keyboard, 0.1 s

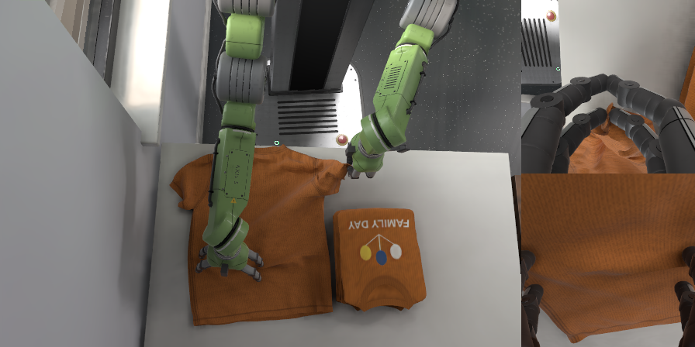R -77 1184 64, -3 98 -22, 99 0 -14, 126, tips 18 -74 147, 18 74 146, -18 74 147, -18 -74 147. L 241 1123 310, 0 100 0, 4 0 -100, 0, tips 18 4 147, 18 -6 148, -18 -8 148, -18 9 148. Base. Camera 1203, 0 97 25, 100 0 0

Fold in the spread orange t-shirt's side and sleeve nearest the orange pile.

L> a3 f7 s4
